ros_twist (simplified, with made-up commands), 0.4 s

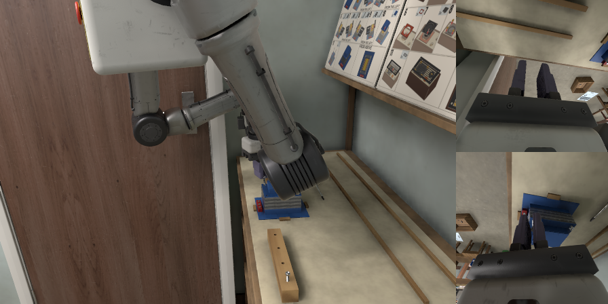R 292 117 97, 0 0 -100, 100 5 0, 8. L 343 292 117, 0 0 -100, -31 -95 0, 22. Base. Camera -71 -700 489, 29 89 -34, 94 -33 -5

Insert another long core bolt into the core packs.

right_twist: {linear: {x: 0.001, y: -0.001, z: -0.033}, angular: {x: 0.00, y: 0.00, z: 0.00}}
right_gripper: {position: 0.007}
left_twist: {linear: {x: 0.000, y: 0.000, z: 0.000}, angular: {x: 0.00, y: 0.00, z: 0.00}}
left_gripper: {position: 0.022}
cmd_vel: {linear: {x: 0.000, y: 0.000}, angular: {z: 0.000}}
